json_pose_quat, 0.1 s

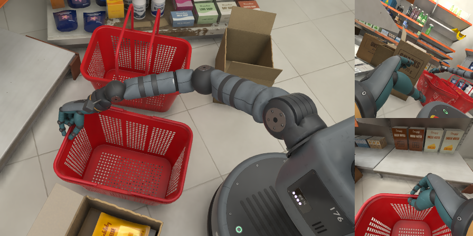R 504 -522 223, 46 35 -82, 61 -79 1, 3, tips 16 31 124, 17 55 124, 6 44 70, -10 40 62, -21 40 56. L 269 105 303, -4 -98 -18, -91 12 -40, 96, tips 15 12 123, 21 -106 124, 4 -106 125, -13 -107 122, -28 -104 102. Camera 500 -9 1107, -33 -41 -85, -89 44 12
{"right": {"position": [0.504, -0.522, 0.223], "rotation": [0.094, -0.903, -0.307, -0.286], "gripper": 0.003, "thumb": [0.016, 0.031, 0.124], "index": [0.017, 0.055, 0.124], "middle": [0.006, 0.044, 0.070], "ring": [-0.010, 0.040, 0.062], "little": [-0.021, 0.040, 0.056]}, "left": {"position": [0.269, 0.105, 0.303], "rotation": [0.359, 0.403, -0.655, 0.529], "gripper": 0.096, "thumb": [0.015, 0.012, 0.123], "index": [0.021, -0.106, 0.124], "middle": [0.004, -0.106, 0.125], "ring": [-0.013, -0.107, 0.122], "little": [-0.028, -0.104, 0.102]}}

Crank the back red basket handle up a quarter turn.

{"right": {"position": [0.504, -0.522, 0.221], "rotation": [0.095, -0.903, -0.306, -0.286], "gripper": 0.000, "thumb": [0.015, 0.038, 0.122], "index": [0.017, 0.053, 0.124], "middle": [0.006, 0.044, 0.068], "ring": [-0.010, 0.041, 0.060], "little": [-0.021, 0.040, 0.054]}, "left": {"rotation": [0.358, 0.403, -0.655, 0.529]}}
